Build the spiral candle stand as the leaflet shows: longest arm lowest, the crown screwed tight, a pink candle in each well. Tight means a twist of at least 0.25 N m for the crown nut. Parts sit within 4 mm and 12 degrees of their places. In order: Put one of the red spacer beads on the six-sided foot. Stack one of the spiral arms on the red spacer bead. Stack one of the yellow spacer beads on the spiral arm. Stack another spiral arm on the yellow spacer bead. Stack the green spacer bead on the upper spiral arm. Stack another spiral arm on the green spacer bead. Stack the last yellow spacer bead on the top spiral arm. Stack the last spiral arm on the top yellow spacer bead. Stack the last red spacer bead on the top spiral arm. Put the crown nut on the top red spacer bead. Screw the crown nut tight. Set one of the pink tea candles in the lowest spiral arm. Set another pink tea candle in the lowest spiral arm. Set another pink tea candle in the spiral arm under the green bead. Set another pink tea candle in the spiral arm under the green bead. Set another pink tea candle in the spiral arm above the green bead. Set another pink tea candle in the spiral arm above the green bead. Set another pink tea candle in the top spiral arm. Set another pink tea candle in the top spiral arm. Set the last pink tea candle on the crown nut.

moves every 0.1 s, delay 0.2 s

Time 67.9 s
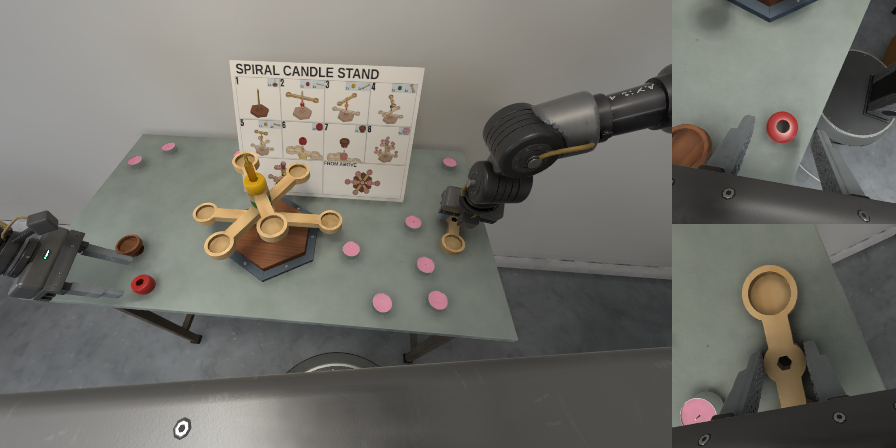C556 R572630343510594532596500472040e615530319 L398618301556582511518500402058e339550235 E496555

R485469493500490500500e495474495
R475464490500484500500e491469495
R467462488500480500500e487469496
R461463488500478500500e484470497
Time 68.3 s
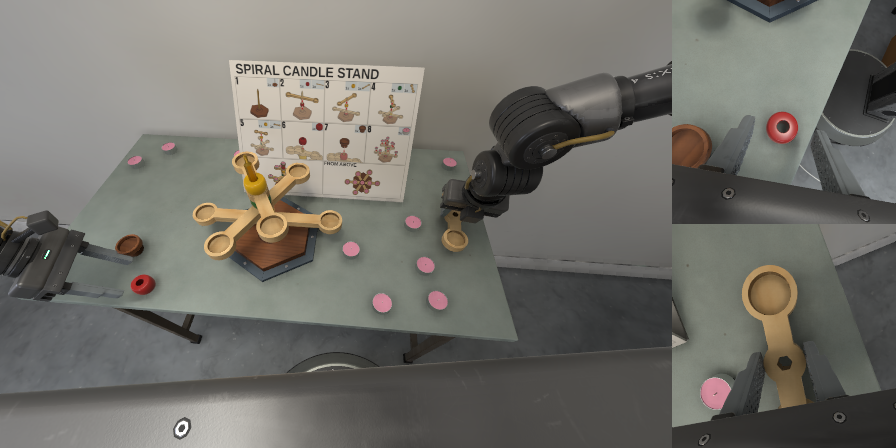C556 R567619341506594533598500482040e613520317 L398618301556582511518500402058e339550235 E496555

R458465489500477500500e481472498
R455467491499476500500e480475499
R453468493499476500500e479476499
R452469496500476501500e478478498
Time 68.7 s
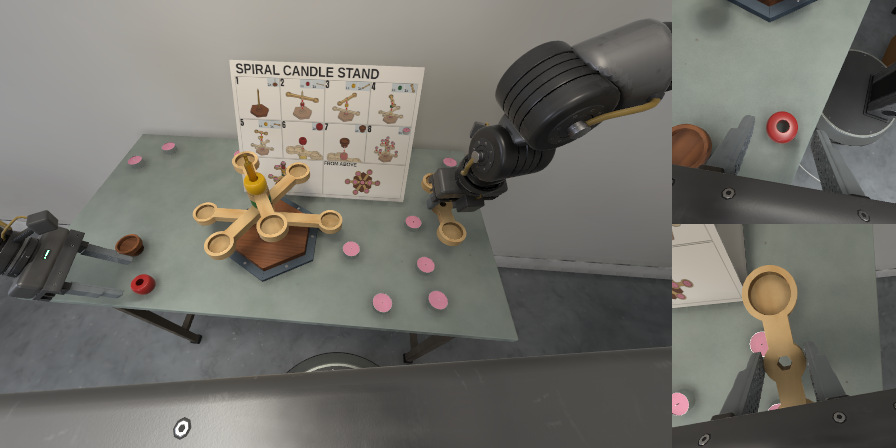C556 R551604337496594534599499513040e605508316 L398618301556582511518500402058e339550235 E496555

R451470497500476501500
R450470500500476501500
R449472502500476500500
R450473504500476500500
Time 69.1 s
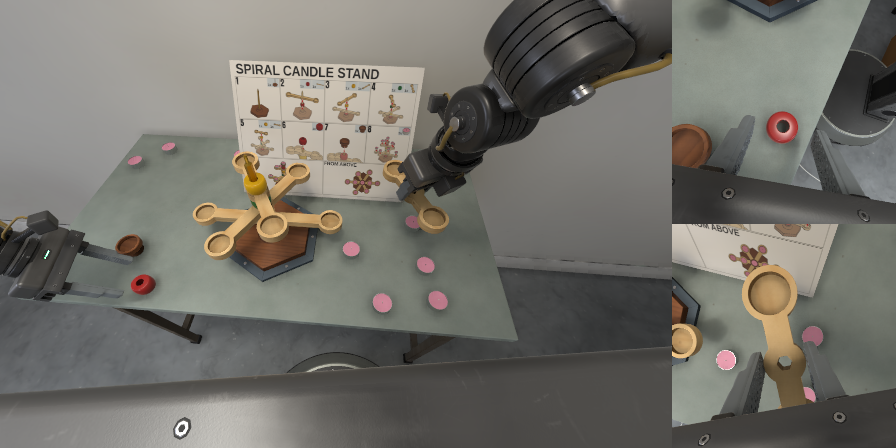C556 R528590335483594529587500550040e596500316 L398618301556582511518500402058e339550235 E496555

R450474506500476501500e474490502
R451475507500476501500
R451476509500476501500
R450476511500477500500
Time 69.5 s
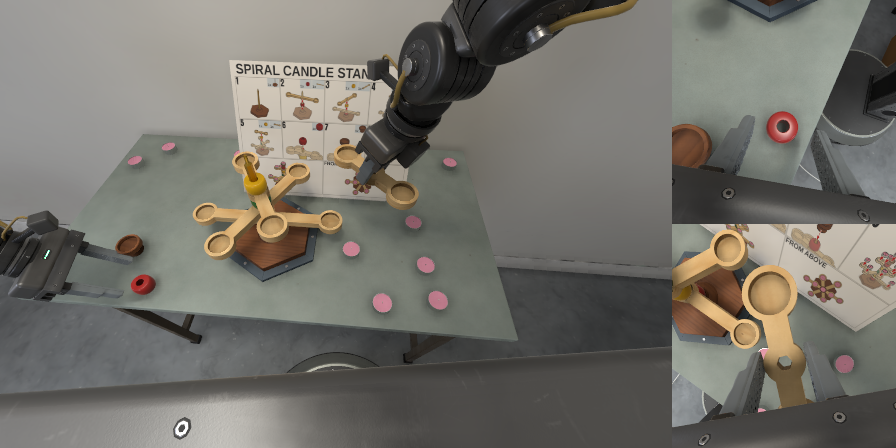C556 R510581337475594523568500574040e585496317 L398618301556582511518500402058e339550235 E496555

R450477513500477500500
R450479514500477501500
R453481513501477501500
R458484511501480501500e460495496
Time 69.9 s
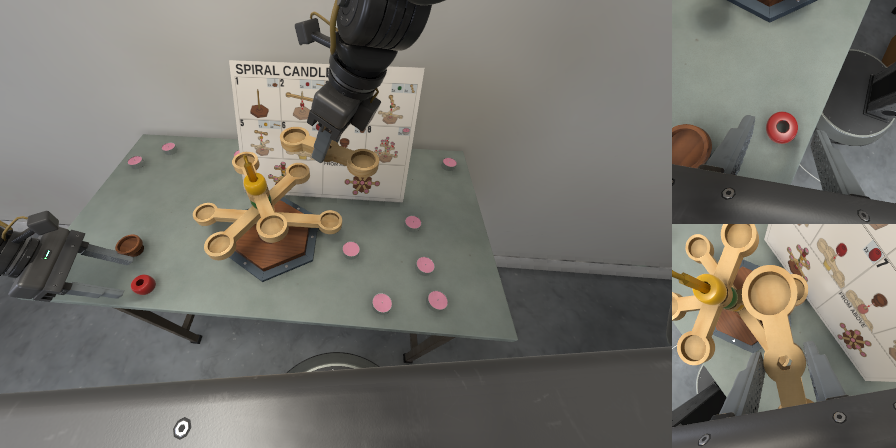C556 R490571341469594513540500592040e569494319 L398618301556582511518500402058e339550235 E496555

R464488507501483500500
R474493502500488500500
R484497498500492501500
R493500498
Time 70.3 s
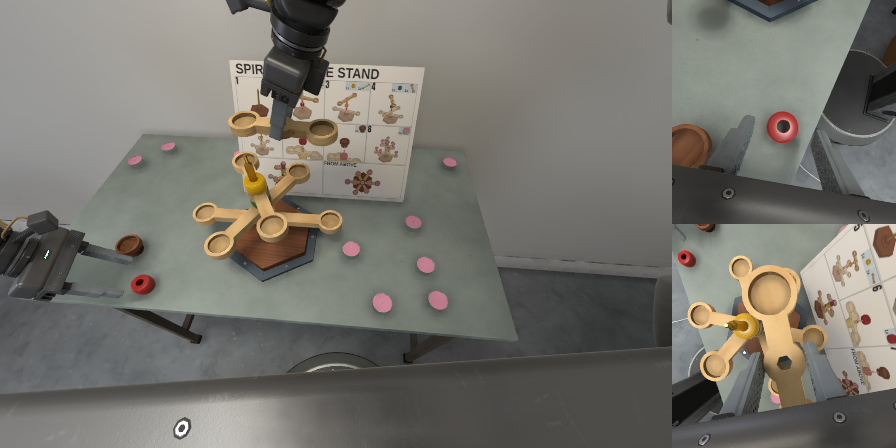C556 R473565345467594504513500599040e554493317 L398618301556582511518500402058e339550235 E496555

R499500499
hold
hold
hold
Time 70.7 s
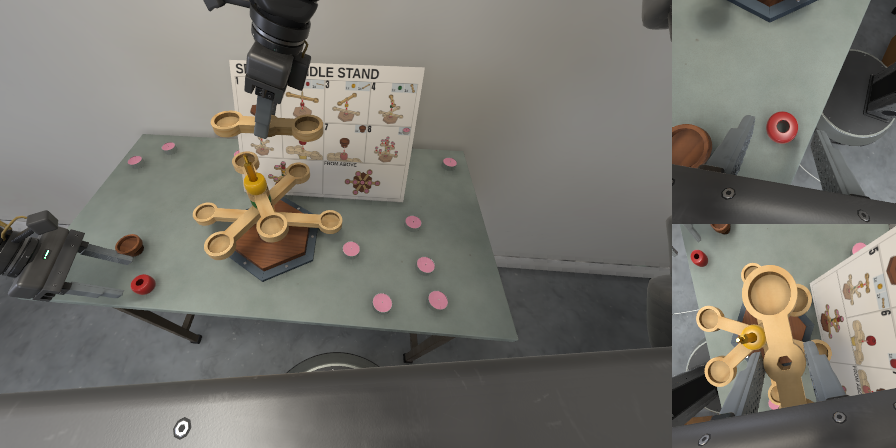C556 R470565345466594503508500600040e553493317 L398618301556582511518500402058e339550235 E496555

R497500495
R492500489
R486501481500499500500
R482502475
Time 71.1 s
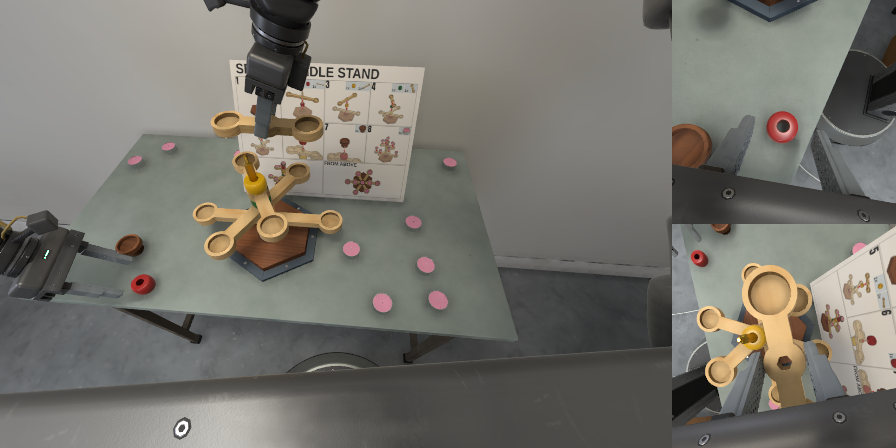C556 R469565343466594503509500600040e552493317 L398618301556582511518500402058e339550235 E496555

R483506476
R486510481
R493514490500499500500
R498515496 L501501500
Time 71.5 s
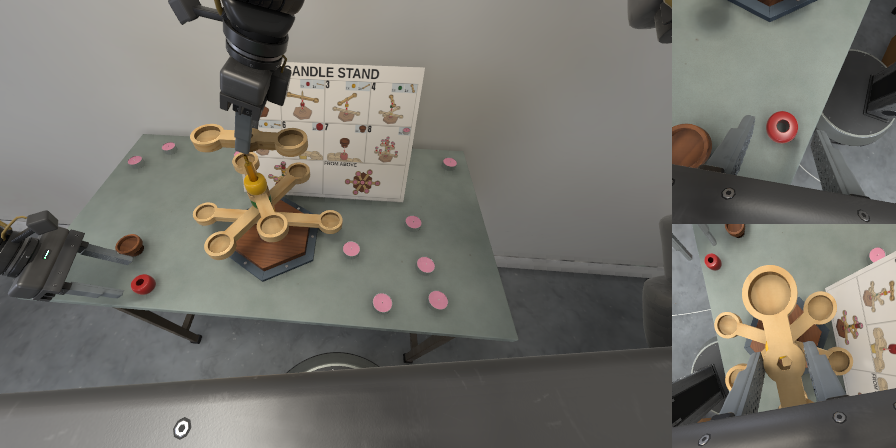C556 R463567335466594503508500600040e548494317 L398618301556582511518500402058e340550235 E496555

R500516500 L502505500
R500516500 L504511500
R500518500 L507518501
R500521500 L509523501
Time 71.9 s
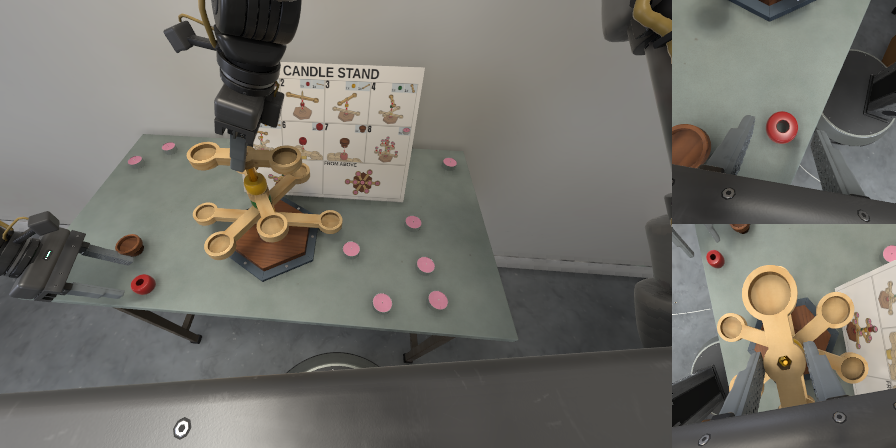C556 R461573333466594502507500600040e546497319 L398619301556582511518500402058e339550236 E496555

R500519500 L508521501
R500514500 L506515501
L503507500
R500502499
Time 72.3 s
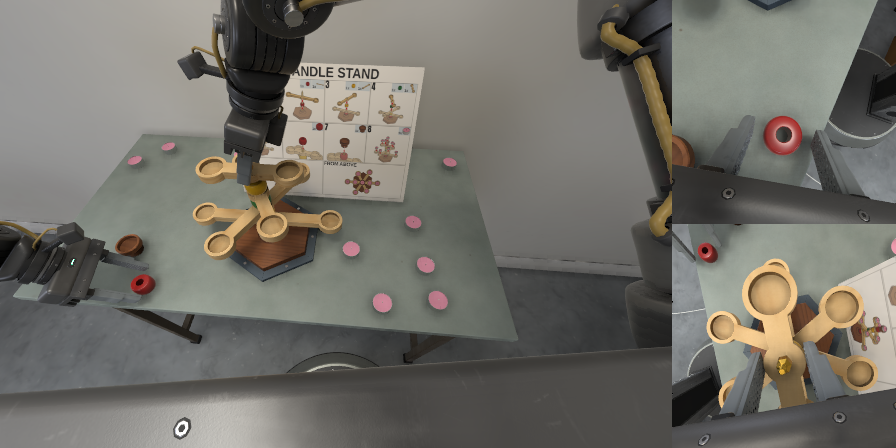C556 R461581333466594502507500600040e546501321 L401628301556582510518500402058e340549240 E496555

L500500500
R500500500500500500518 L500500500500500500460
L500500500500500500460
L500500500500500500460
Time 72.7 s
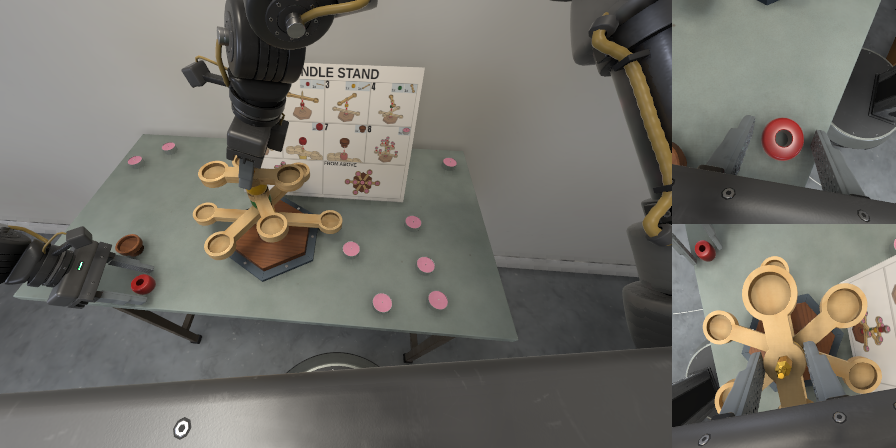C556 R461582333466594503507500600040e546501321 L402629302556582511518500402058e340549240 E496555

L500499500500500500460
L500499500500500500460
hold
hold
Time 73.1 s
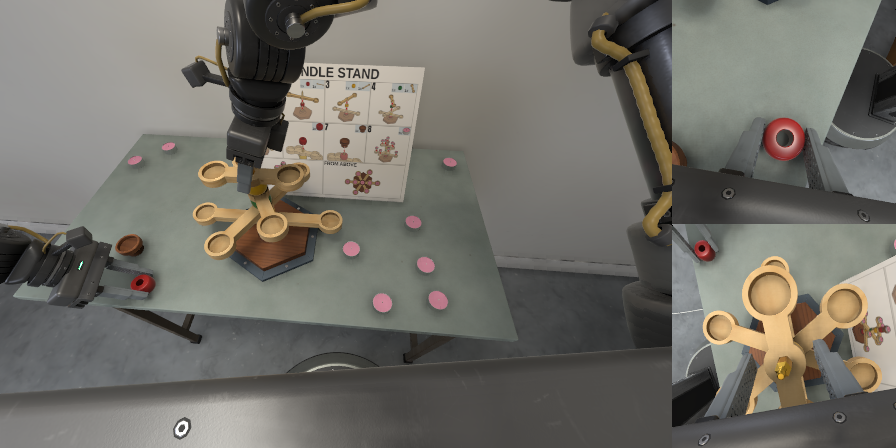C556 R461582333466594502507500600058e546501321 L402629302557582510518500402038e340549240 E496555

hold
R504494500 L501494500
R509487501500501500500 L502486501
R520482505500505500500 L505475502
R532482510500509501500 L509466502
R544486516500514502500 L516458505
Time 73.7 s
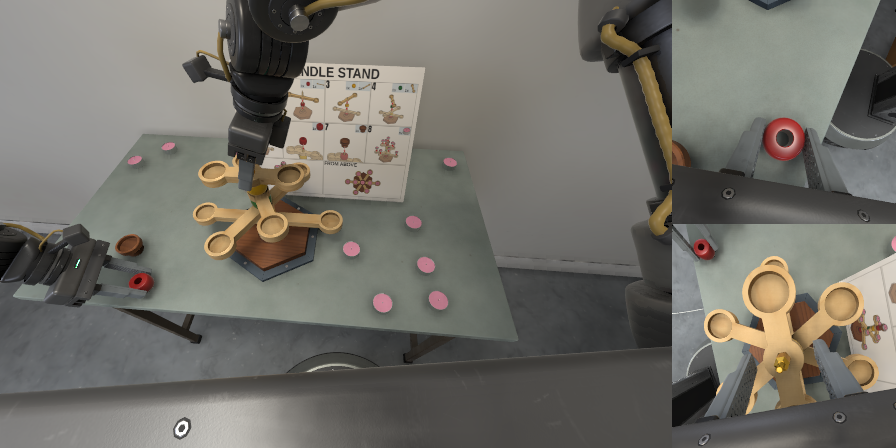C556 R464578333466594503508500600058e550499320 L402625302556582511518500402038e340549239 E496555

R552491520500517502500 L522453508
R555497522500518502500 L527453510
R555502523501519502500 L530455510
R554506523501519501500e546503496 L531457511e505481527
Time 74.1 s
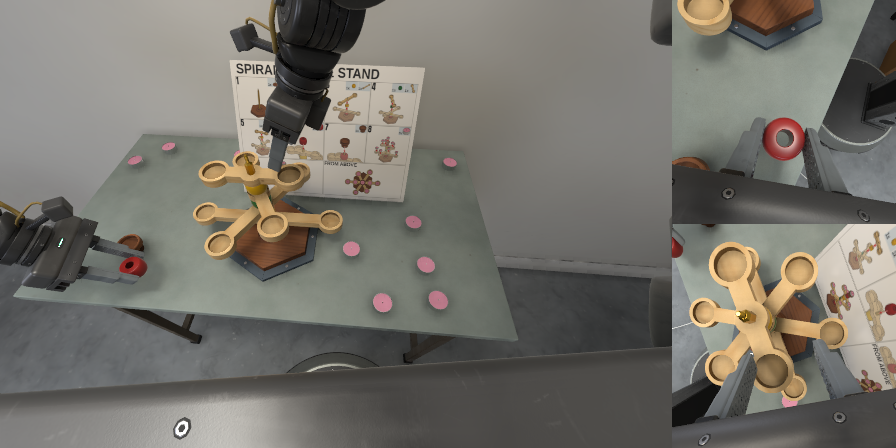C556 R482573340465593510528500596058e570497321 L409608304556582511519500402038e340544243 E496555

R555508524501519501500e544504494 L533457512e507478529
R554508524501519501500 L534460512
R554510524501519501500 L535461514
R554512524501519501500 L537462514
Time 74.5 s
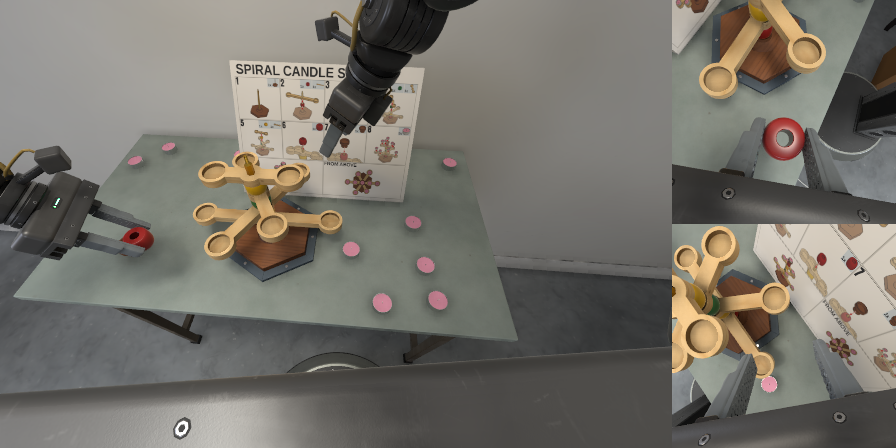C556 R504576350467592521553500585058e589500319 L422590309556582511518500402038e343535255 E496555

R554514524501519502500 L538462515
R553515524502519501500e534513491 L538464516
R554516524502519501500e531513491 L539467517e525468531
R553517524502519501500e528514491 L537474518
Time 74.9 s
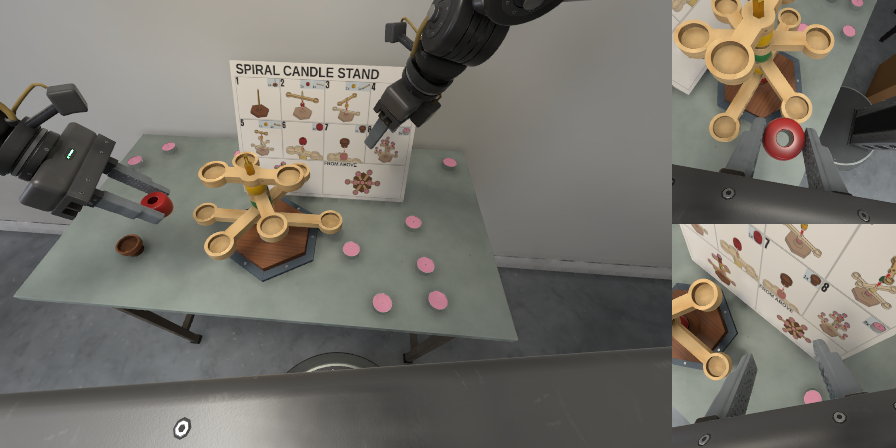C556 R526581360471591530574501567058e604506316 L437575315556582510518500402038e350522269 E496555

R553519525502520501500 L533480517
R552521525502520500500 L524489514
R550523525502519500497 L515496511
R548525524502519500497 L507499506
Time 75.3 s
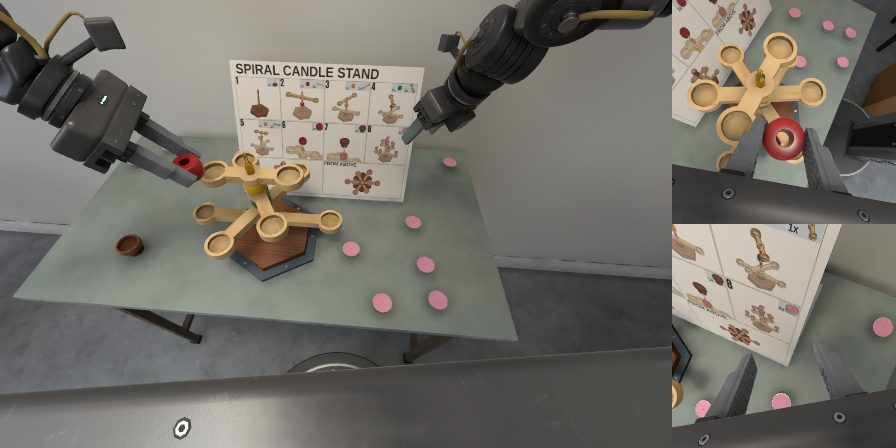C556 R551589371481589541591500541058e615513312 L452564322556582510518500402038e359513280 E496555

R547527525503519501497
R544531525503519500500e509520501
R540534524502518500500e503519505
R531535522502517500500
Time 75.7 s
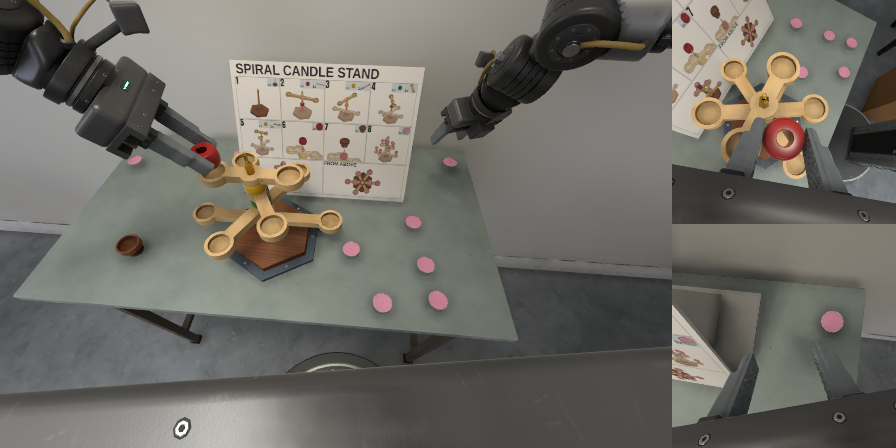C556 R568599380491588546598500519055e621522312 L454564324556582511518500402038e361512282 E496555

R521534519502515500500
R511527513502511500500
R505518508501507500500
R501508504
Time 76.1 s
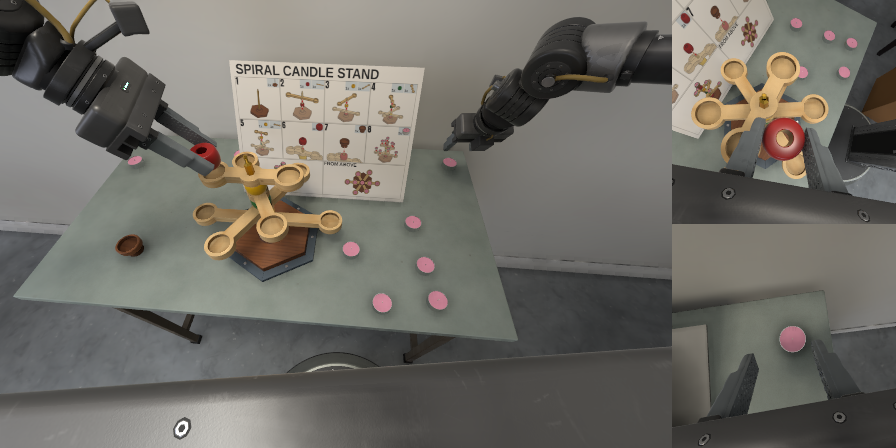C556 R580613388502587549600500496055e620530316 L454564324556582511518500402038e361512282 E496555

R499503501501501500500
hold
hold
L500500500
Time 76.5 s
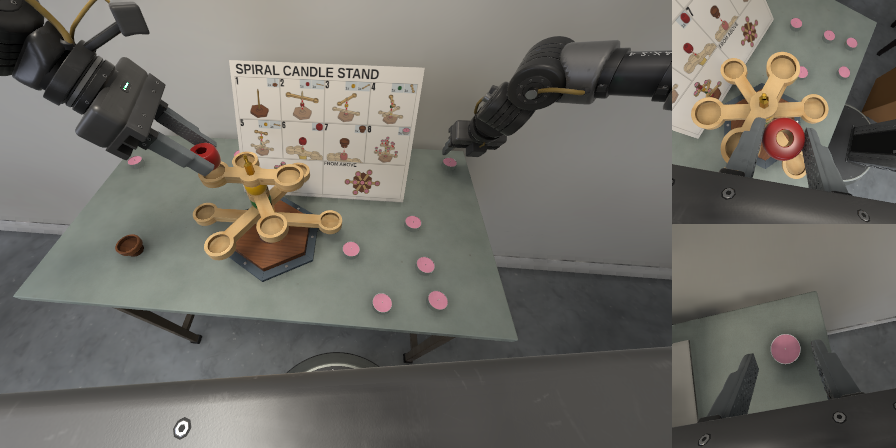C556 R581617390504587550600500491055e619531317 L454564324556582510518500402038e361512282 E496555

L502500502
L506501505
L513501511
L519502517
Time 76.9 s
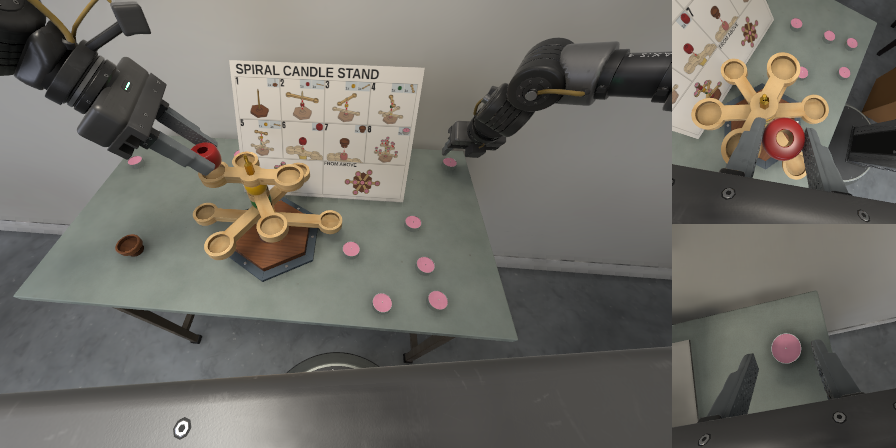C556 R581617390504587550600500492055e619532317 L455564325556582510518500402038e362512283 E496555

L521504519
L519507517
L513510512
L506512505
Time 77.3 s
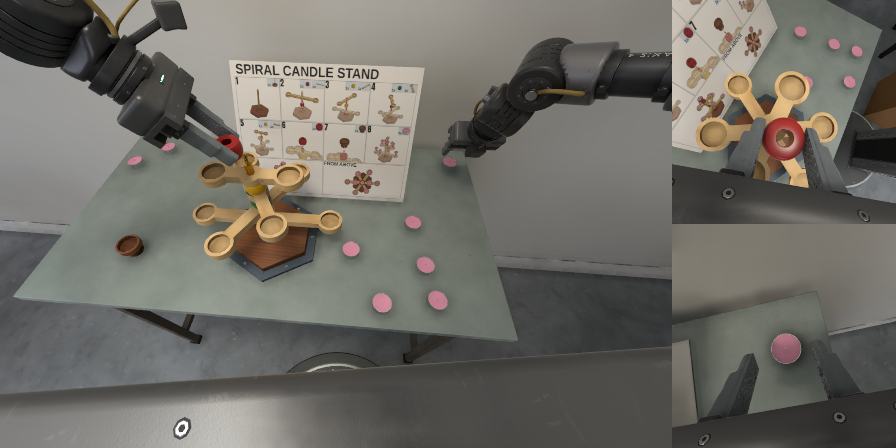C556 R581617390504587550600500492055e619531317 L463566332556582510518500402038e369511291 E496555

L501513501
L500513500
L500513500
L500512500e501504502
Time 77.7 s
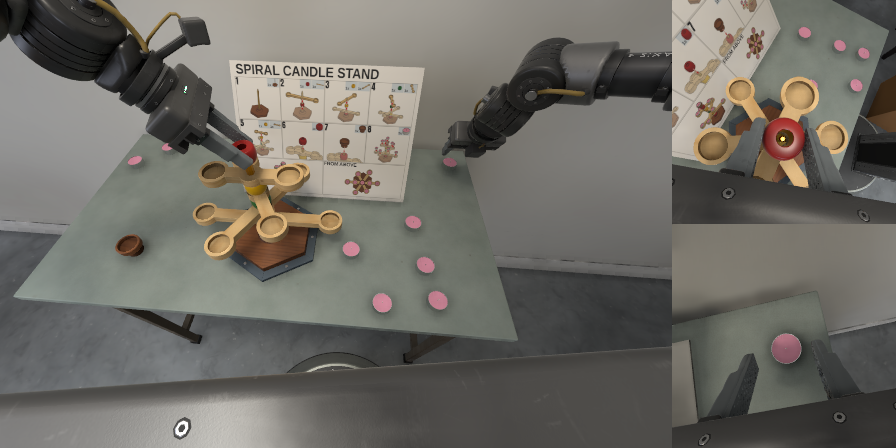C556 R581617390504587550600500492055e619531317 L465571333556582510518500402038e370514294 E496555

L500512499e500503501
R500499500 L500511499
L500509500500500500520
hold
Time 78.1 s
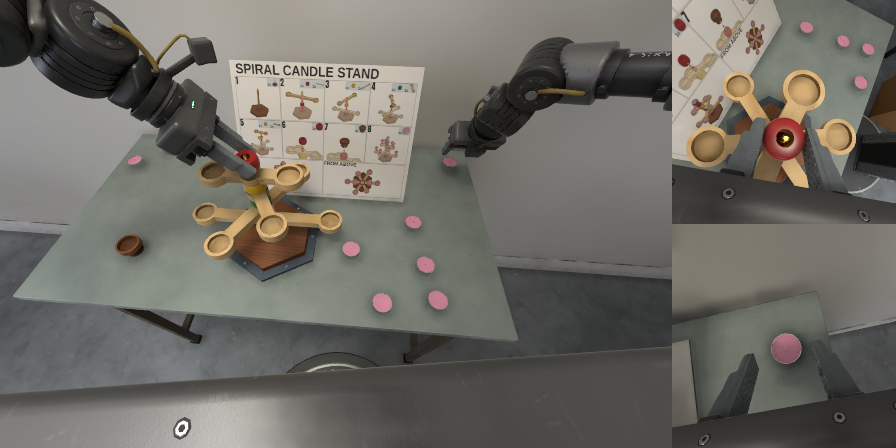C556 R581617390504587550600500492055e619531317 L465576333556582510518500402038e370515295 E496555

L500501500
hold
hold
hold
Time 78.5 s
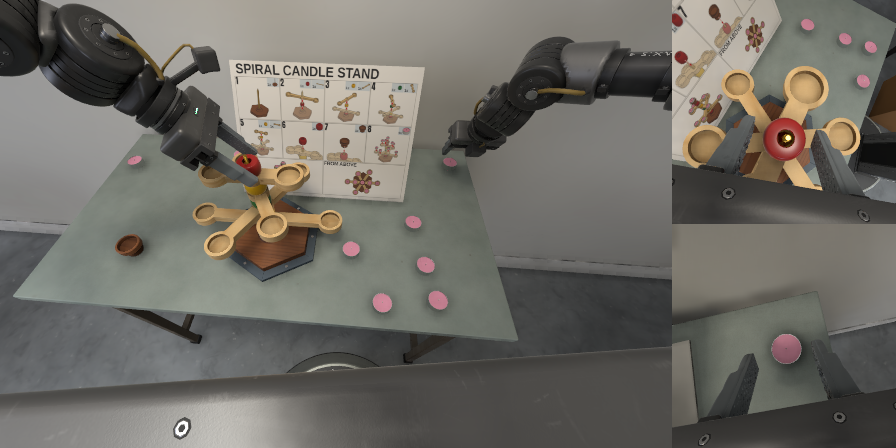C556 R581617390504587550600500492055e619531317 L465577333556582510518500402058e370516295 E496555

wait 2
L500493500
L500484500
L499472500500496501500
L498462500500492503500
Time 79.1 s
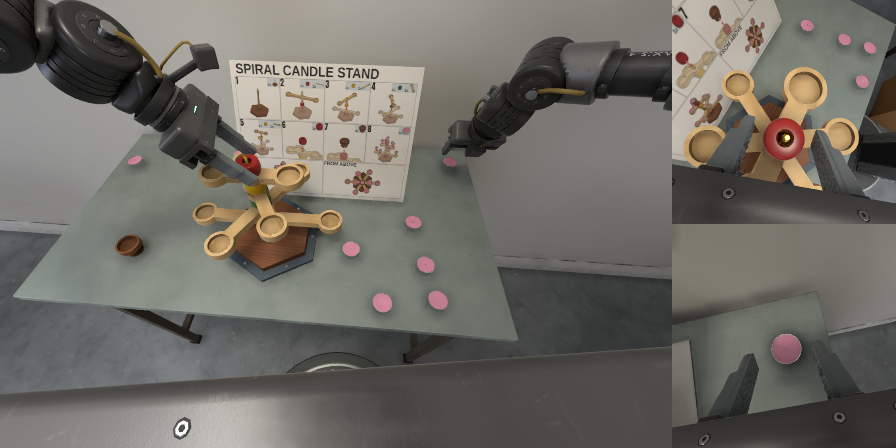C556 R581617390504587550600500492055e619531317 L465574333556582510518500402058e370515295 E496555

L495453501499487504500
L494447501498485505500e512461483
L491443501498483506500
L488444500498483506503
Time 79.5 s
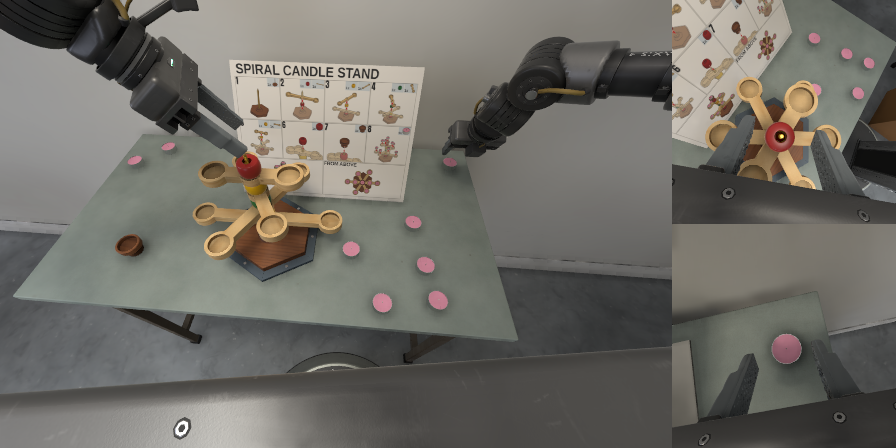C556 R581617390504587550600500492055e619531317 L463556334550585518534500406058e373503289 E496555

L484445499497482506500
L478447499497482505500
L471451498496482505500e513467472
L463458496496482505500e512467465
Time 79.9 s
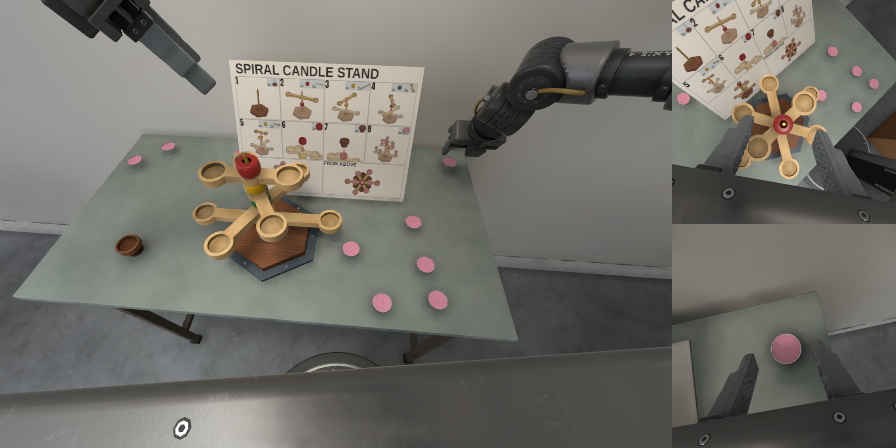C556 R581616390504587550600500492055e619531317 L456534333538589526556500417061e379488281 E496555

L453475495496482505500e504474462
L446494494496483505500e494487467
L444515495495482505500e485501478
L448530495495482504503e481509485
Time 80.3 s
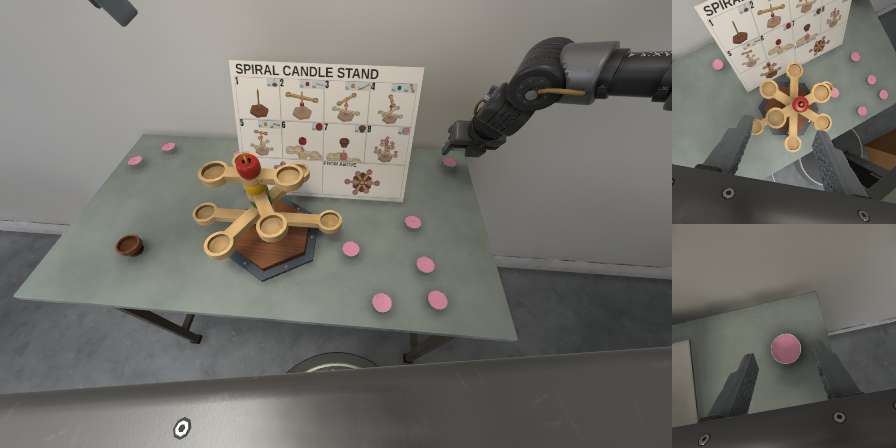C555 R581617390504587550600500492055e619531317 L438523332526592529575500434061e380478267 E496555

L454540495495482504500e479515491
L460543495495483504500e480517497
L464547495495483503500e480520502
L467549495494482503500e481521504
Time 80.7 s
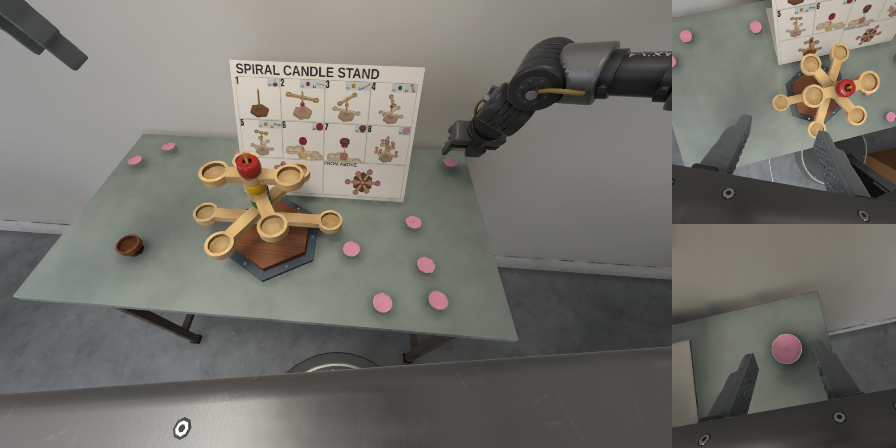C556 R581617390504587550600500492055e619531317 L419537329514595527589500455064e372484262 E496555

L469551495494482502500e483523506
L471552496494483502500e484523507
L473552496494483502500
L475551495495482501500
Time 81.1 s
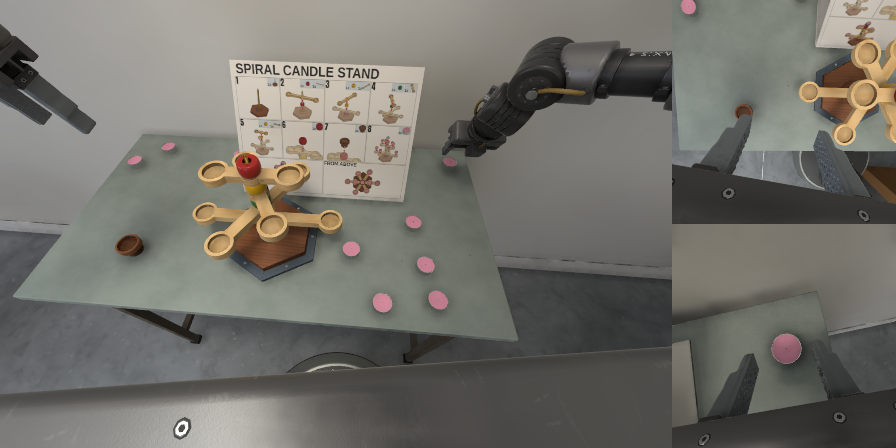C556 R581616390504587550600500492055e619531317 L406558328505598521598500478064e364493265 E496555

L476553495494482501500
L476554495494482500503e488525510
L478554496494483500500
L480554496495483500500
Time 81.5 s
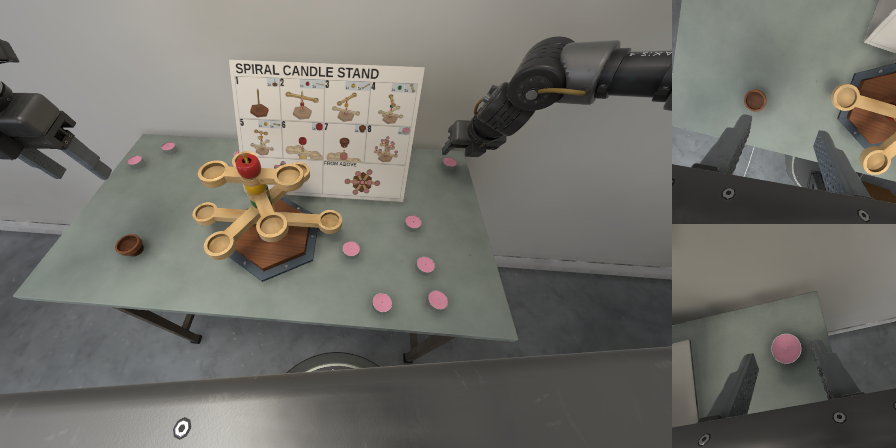C556 R581616390504587550600500492055e619531317 L396580326500599513600500504064e359504269 E496555

L481554496495483499500
L483552496495483499500
L485548497495484499500e495524510
L489541498496487499500e495523508
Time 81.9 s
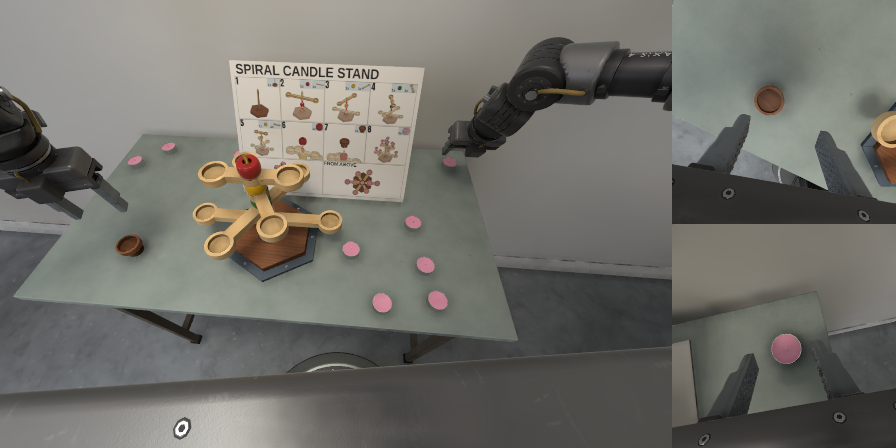C556 R581617390504587550600500492055e619531317 L388605324498600504595500531067e355516274 E496555

L494530498498491499500e496518505
L497519498499494499500
L498509499
L500503500500499500500
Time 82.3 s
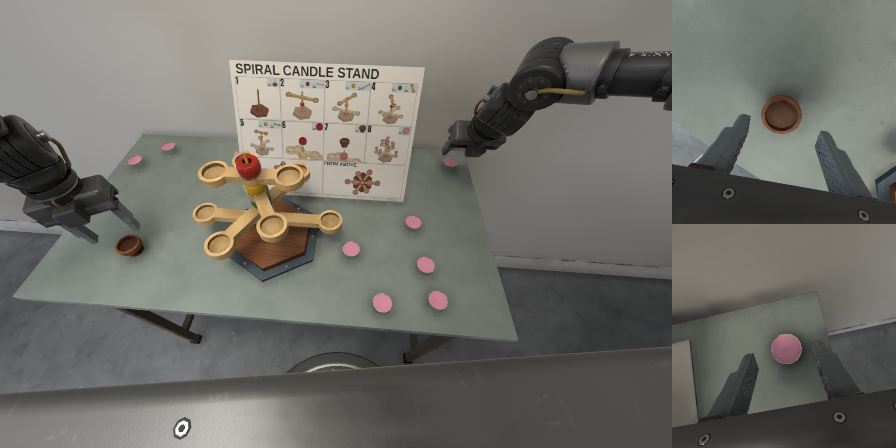C556 R581617390504587550600500492055e619531317 L385615323500600500591500542067e354523277 E496555

hold
hold
hold
L500505500
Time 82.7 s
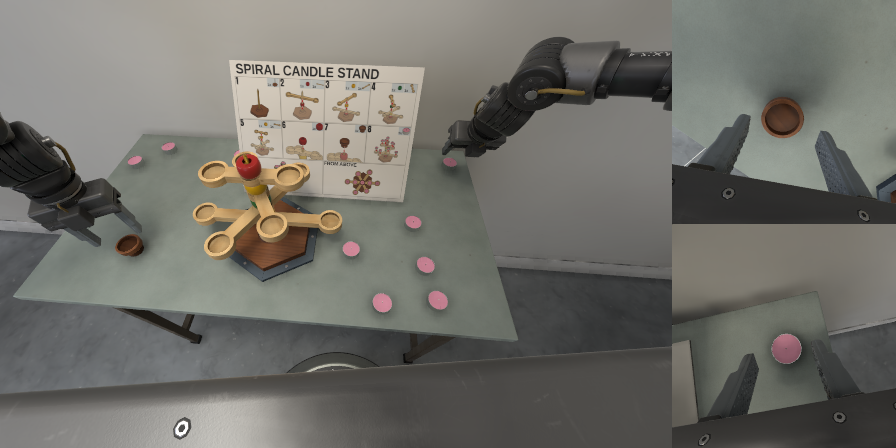C556 R581617390504587550600500492055e619531317 L385616323500600500591500542067e354523277 E496555

L499511499e498511502
L499518499e496518502
L499523499
L499521500
L499515500
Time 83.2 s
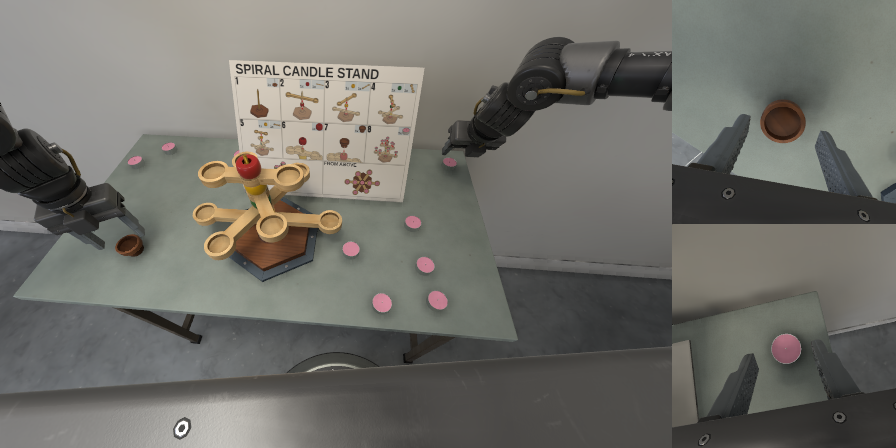C556 R581617390504587550600500492055e619531317 L385622323500600500591500542067e353529278 E496555

L500507500e498508500
hold
hold
L500500499500500500460
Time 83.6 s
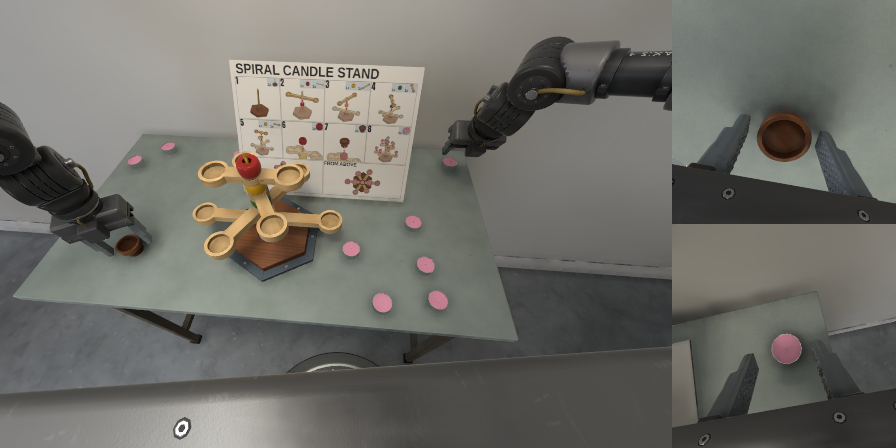C556 R581617390504587550600500492055e619531317 L385627323500600500591500542067e352532279 E496555

L500500499500500500460
L500500500500500500460
hold
L500500500500500500460
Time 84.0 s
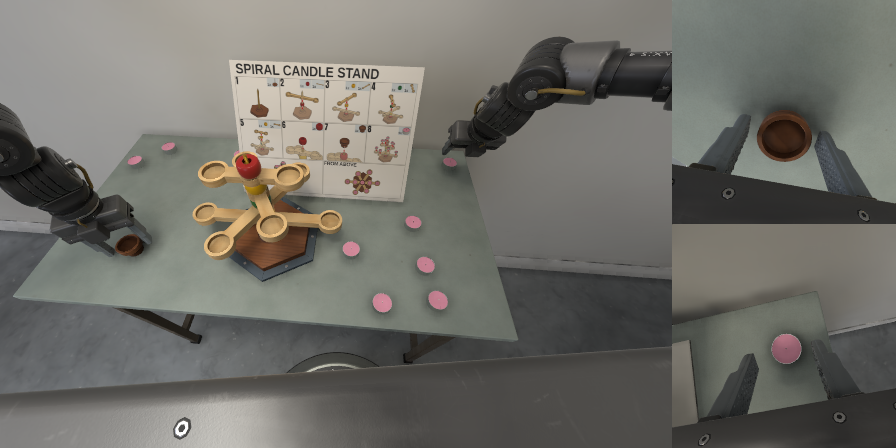C556 R581617390504587550600500492055e619531317 L384627323500600500591500542052e352532278 E496555

L500500500500500500490
L500500500500500500490
L500500500500500500490
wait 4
L501493500
L502484500500498500500
L504472501500493500500
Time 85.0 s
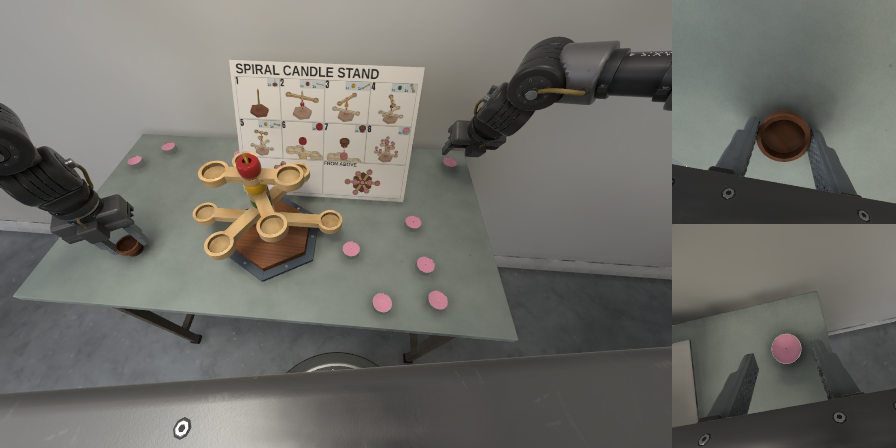C556 R581617390504587550600500492055e619531317 L385626323500600500591500542049e352532278 E496555

L507464503500486500500
L513457505500478500500
L520454508499473500500e512472507
L526455510499470500500e520463512
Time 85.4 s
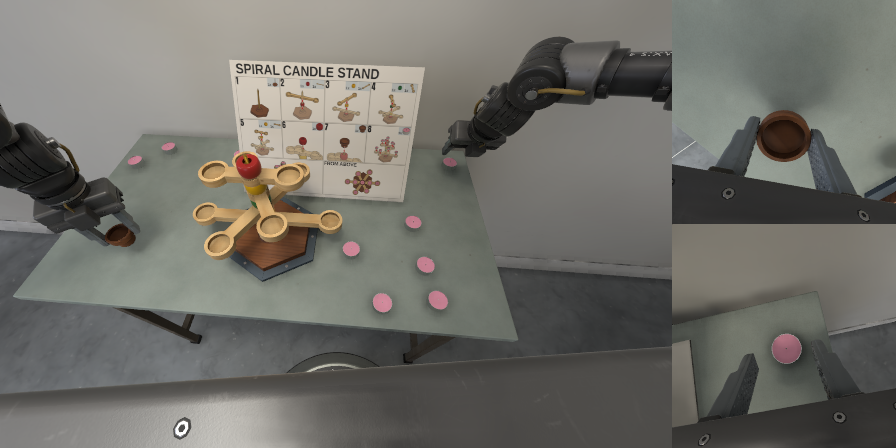C556 R581616390504587550600500492055e619531317 L388612324500600501581500559049e353526277 E496555

L530458512499470500500e523463514
L534461513500470500500e527464515
L537463514500469500500e531464516
L539467515500469500500e532470517
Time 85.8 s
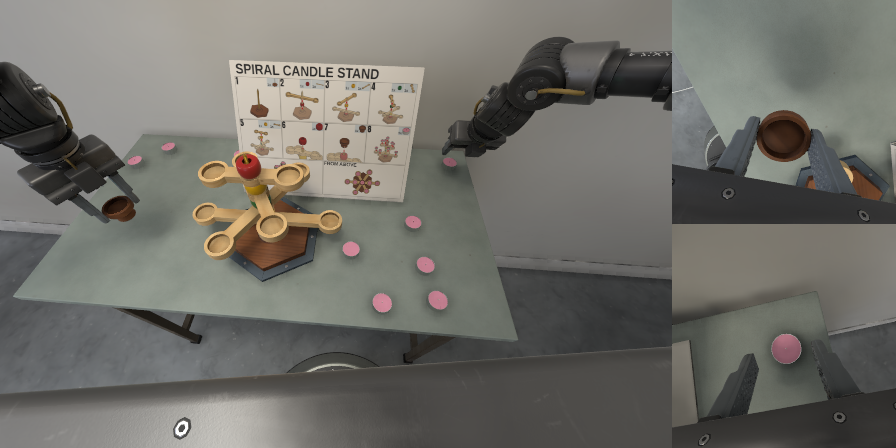C556 R581617390504587550600500492055e619531317 L399595329500600500549500587049e363511283 E496555

L542468516500469499500e533474518
L542471515500470499500e536473516
L543473515500469500500e538474515
L544474515500469500500e538480516
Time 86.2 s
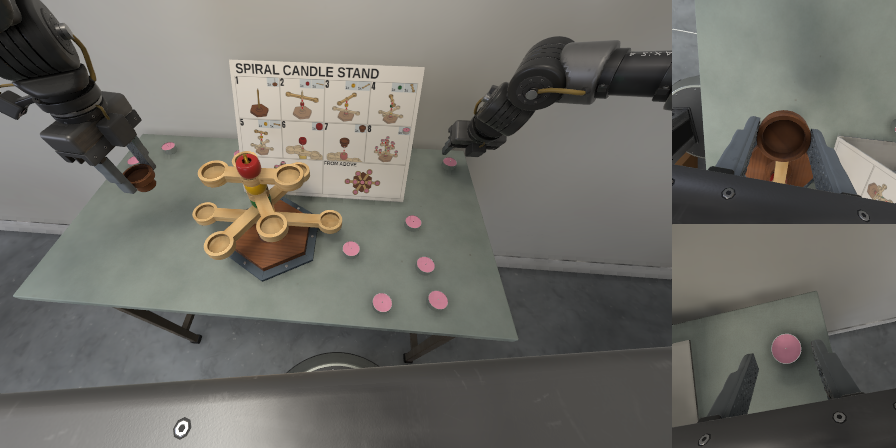C556 R581617390504587550600500492055e619531317 L418580336500600500502500600049e377499290 E496555

L545475515500469499500e540481515
L546476515500469499500e542480512
L546478514500470500500e543484512
L548479513500470500500e542489513
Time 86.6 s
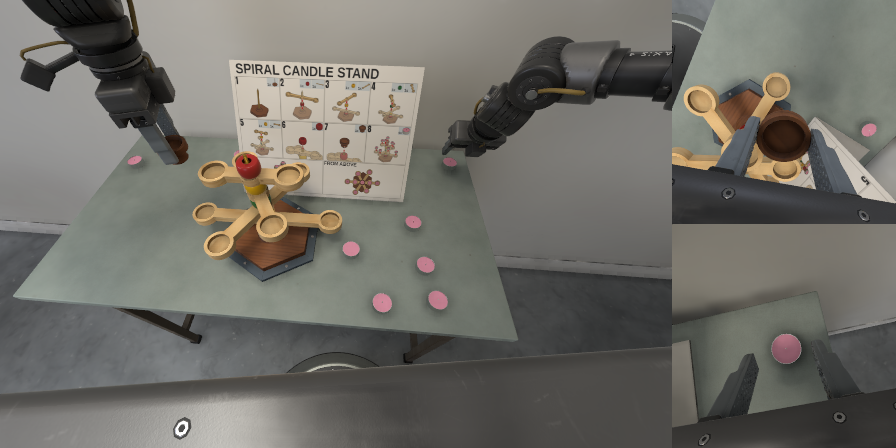C556 R581617390504587550600500492055e619531317 L435571341500600500464500593049e394490295 E496555

L548481511500470500500e543487509
L543485506501473500500e538489505
L537489501501477500500e529494504
L525494495500484499500e514499503
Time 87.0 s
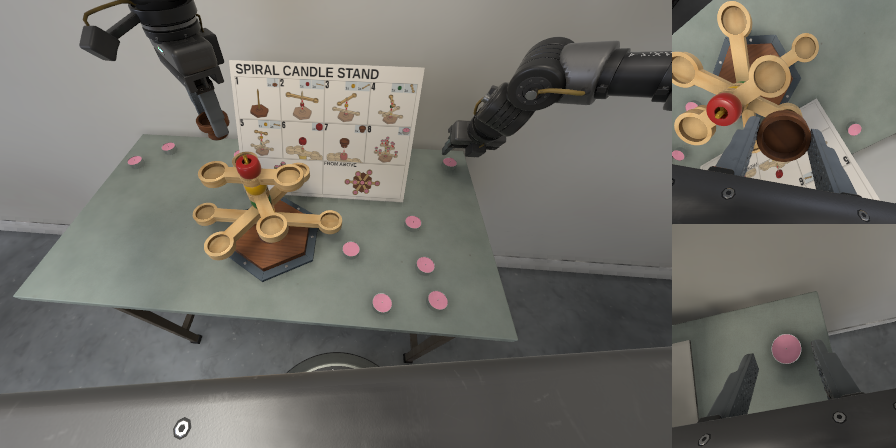C556 R581617390504587550600500492055e619531317 L454564346499600500429500571049e411485299 E496555

L514498492500489499500
L505501494
L501501497500498500500
hold
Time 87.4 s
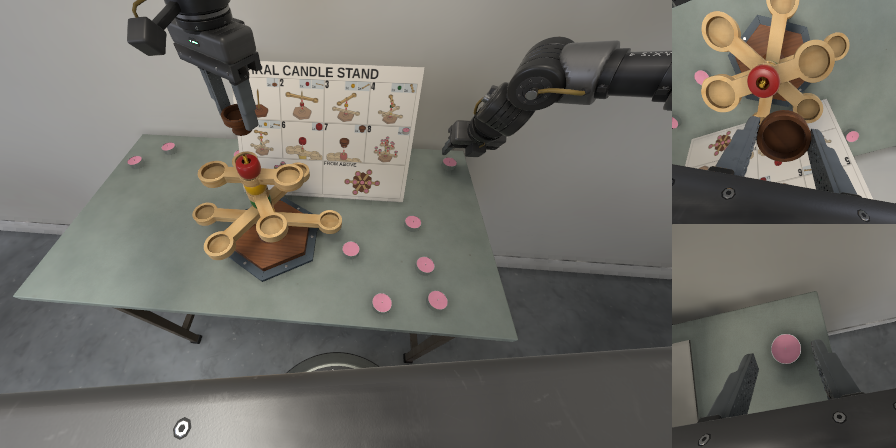C556 R581617390504587550600500492055e619531317 L461562344500600500418500557049e415484300 E496555

hold
L501500494
L502501486
L503502477
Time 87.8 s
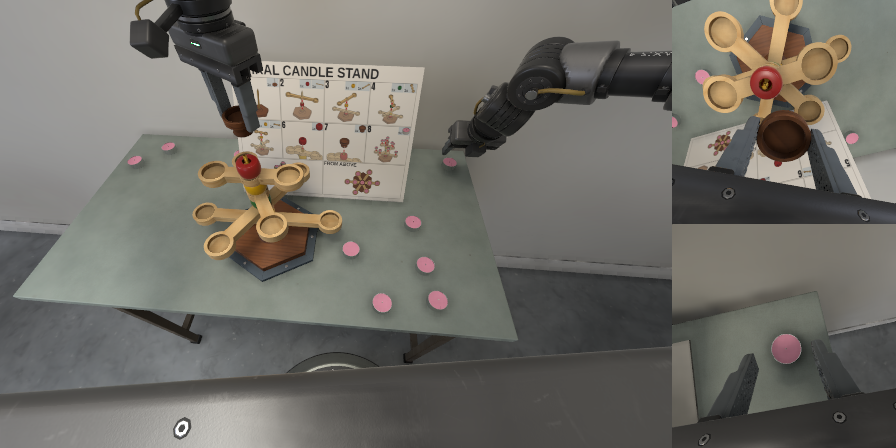C556 R581617390504587550600500492055e619531317 L461562343500600500418500557049e415484300 E496555

L503504473
L502508479
L501511489
L501511497
